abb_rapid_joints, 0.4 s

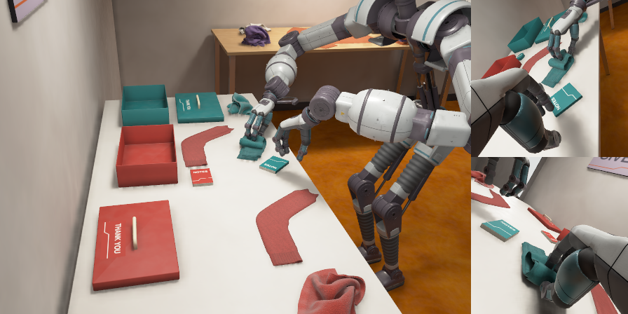R joints 68 57 -73 119 10 -28 54, 657 -88 29, 35 27 -89, 70 55 45, 24, tips 23 39 151, 30 82 154, 6 85 153. L joints 75 61 -58 113 83 -57 -20, 640 209 102, 1 0 -100, -46 89 -1, 41, tips 21 -28 154, 30 -88 155, 6 -89 155. Torso joints 462. Base. Camera 1267 1401 789, -29 -83 -47, -95 32 2
T_ROB_R: MoveAbsJ [67.9,56.7,-73.1,118.7,9.9,-28.1,54.0], vmax, fine, tool0;
T_ROB_R: g_MoveTo 24.1;
T_ROB_R: Set_thumb [22.6,38.8,150.7];
T_ROB_R: Set_index [29.8,82.1,153.6];
T_ROB_R: Set_middle [5.7,84.5,153.4];
T_ROB_L: MoveAbsJ [74.5,61.4,-58.2,113.1,83.0,-56.9,-19.6], vmax, fine, tool0;
T_ROB_L: g_MoveTo 40.7;
T_ROB_L: Set_thumb [21.1,-27.6,153.6];
T_ROB_L: Set_index [30.0,-88.3,154.8];
T_ROB_L: Set_middle [6.0,-89.0,154.6];
Set_torso [462.4];
Set_base [0.0,0.0,0.0];

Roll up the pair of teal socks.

T_ROB_R: MoveAbsJ [65.0,56.4,-70.8,118.3,5.6,-26.1,56.1], vmax, fine, tool0;
T_ROB_R: g_MoveTo 14.1;
T_ROB_R: Set_thumb [22.4,44.1,151.0];
T_ROB_R: Set_index [29.8,77.1,153.1];
T_ROB_R: Set_middle [5.7,79.9,153.3];
T_ROB_L: Set_thumb [21.3,-27.8,153.6];
T_ROB_L: Set_index [29.9,-87.5,154.7];
T_ROB_L: Set_middle [6.0,-89.1,154.6];
